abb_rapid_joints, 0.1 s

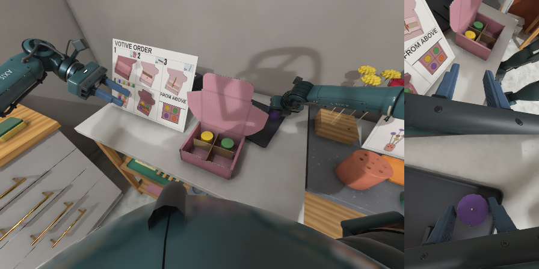R joints 87 61 -112 86 -125 45 66, 586 -430 45, 54 -19 -82, -34 -94 0, 53. L joints 75 38 -64 59 -54 92 -82, 546 170 212, -21 -79 -57, -97 25 0, 40. Torso joints 429. Base. Head -9 49. Camera 106 -12 504, 65 -10 -76, -16 -99 0
T_ROB_R: MoveAbsJ [87.2,60.5,-111.8,85.8,-124.6,45.1,65.7], vmax, fine, tool0;
T_ROB_R: g_MoveTo 53.0;
T_ROB_L: MoveAbsJ [74.9,37.9,-63.7,59.3,-53.9,92.3,-81.7], vmax, fine, tool0;
T_ROB_L: g_MoveTo 40.0;
Set_torso [429.0];
Set_base [0.0,0.0,0.0];
Set_head [-9.1,49.1];

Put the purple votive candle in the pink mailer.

T_ROB_R: g_MoveTo 40.2;
Set_base [0.0,0.3,0.0];
